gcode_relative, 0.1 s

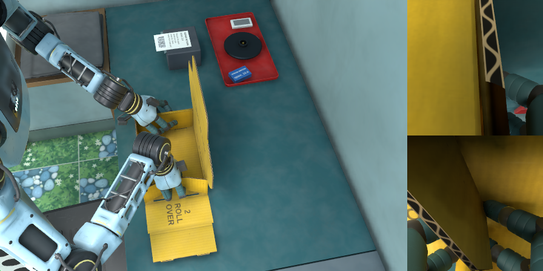R 397 -102 18, 19 0 -98, 6 100 1, 0, tips 18 -1 123, 19 14 127, -19 7 126, -19 -9 126. L 425 103 36, 63 -3 -77, 11 99 4, 3, tips 19 9 128, 19 -10 128, -19 -9 128, -19 10 129. Base. Camera 346 -615 1022, 14 54 -83, 97 -26 -1

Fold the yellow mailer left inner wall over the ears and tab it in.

T2 G91 G1 X-0.2 Y-0.2 Z-0.9 A0.0 B0.0 C0.0 S0.0
T2 M100 (thumb) 0.1 1.2 1.8
T2 M100 (index) 0.0 -1.2 1.5
T2 M100 (middle) 0.0 -1.1 1.6
T2 M100 (ring) 0.0 2.0 1.9
